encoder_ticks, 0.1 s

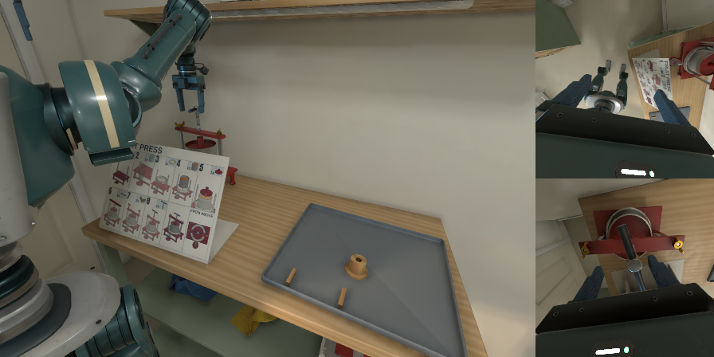R joints -32 136 3 68 -40 76 43, 470 -525 330, 0 0 -100, -83 -56 0, 77. L joints 150 -14 -131 45 -14 104 -134, 411 -66 553, 0 0 -100, 0 -100 0, 110. Torso joints 493. Base. Camera -474 -191 522, 71 -54 -45, -59 -81 2
1680,3591,2085,2823,1596,2913,2534,77,3756,1883,563,2561,1886,3234,525,110,493,0,0,2048

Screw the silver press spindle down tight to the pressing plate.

1677,3588,2152,2867,1552,2921,2557,86,3754,1882,563,2557,1886,3236,524,110,493,0,0,2048
